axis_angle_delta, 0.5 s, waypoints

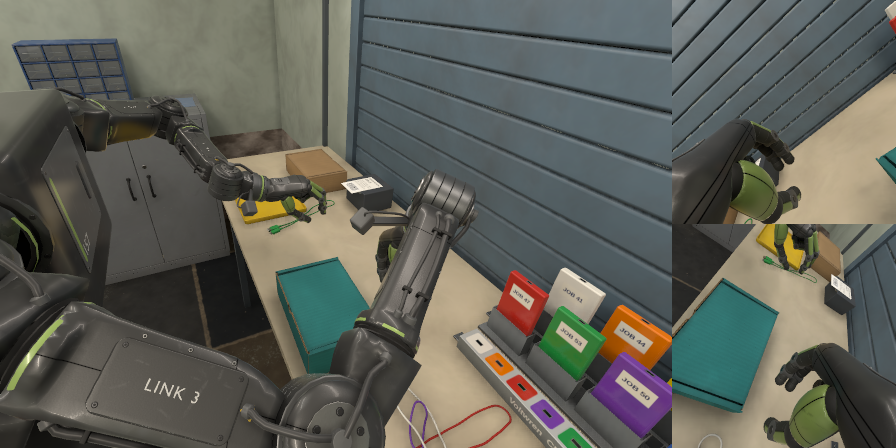R 529 -135 166, -3 -14 -99, 21 97 -15, 39, tips 15 19 125, 24 73 125, 6 73 125, -10 40 66, -22 40 60. L 504 180 140, 53 0 -85, -85 6 -53, 26, tips 15 -27 124, 24 -68 125, 6 -68 125, -10 -40 66, -21 -39 59. Base. Camera 235 -510 592, 36 76 -55, 91 -42 2

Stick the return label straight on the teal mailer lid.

right position: 0.0 0.0 0.0; gripper: 3.7; thumb: 0.0 0.1 0.0; index: 0.0 0.0 0.0; middle: 0.0 -0.1 0.0; ring: 0.0 0.1 -0.1; little: 0.0 0.0 0.0
left position: 6.9 10.2 1.0; rotation: 0.29 -0.95 0.13 8.1; gripper: 2.9; thumb: 0.0 0.2 0.0; index: 0.0 -0.1 0.0; middle: 0.0 -0.1 0.0; ring: 0.0 0.0 0.0; little: 0.0 0.0 0.0
base: 0.0 0.0 0.0
